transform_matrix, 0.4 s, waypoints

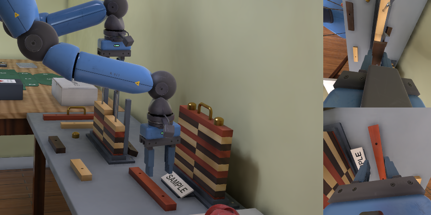R 557 -393 75, 6 0 -100, -100 -4 -6, 44. L 524 -41 248, 4 4 -100, 100 1 4, 29. Base. Camera 85 -1489 520, 38 90 -23, 93 -37 9
right matrix: 0.040 -0.997 0.062 0.557 -0.999 -0.040 0.001 -0.393 0.002 -0.062 -0.998 0.075; gripper: 0.044
left matrix: -0.008 0.999 0.040 0.524 0.999 0.006 0.037 -0.041 0.037 0.041 -0.998 0.248; gripper: 0.029
base: 0.000 0.000 0.000

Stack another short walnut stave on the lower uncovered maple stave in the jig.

left matrix: -0.008 0.999 0.042 0.528 0.999 0.006 0.037 -0.041 0.037 0.042 -0.998 0.244; gripper: 0.000
